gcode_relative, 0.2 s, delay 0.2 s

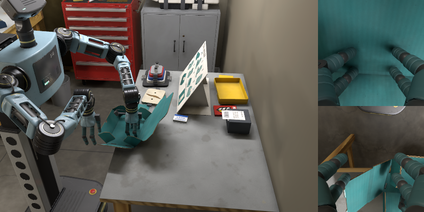R 303 -59 900, 7 0 -100, -10 99 0, 70, tips 19 -43 131, 19 43 131, -19 43 131, -19 -43 131. L 447 103 817, 0 1 -100, -6 100 1, 53, tips 19 39 131, 19 -30 130, -19 -29 130, -19 39 131. Base. Camera 824 -1050 1826, -17 80 -58, 98 20 -1

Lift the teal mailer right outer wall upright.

T1 G91 G1 X0.0 Y0.0 Z0.0 A0.0 B0.0 C0.0 S69.6
T2 G91 G1 X2.8 Y-17.4 Z-0.1 A0.0 B0.2 C0.8 S34.5
T2 M100 (thumb) 0.0 3.8 0.7
T2 M100 (index) 0.0 -9.8 2.4
T2 M100 (middle) 0.0 -9.0 2.5
T2 M100 (ring) 0.0 6.0 1.0
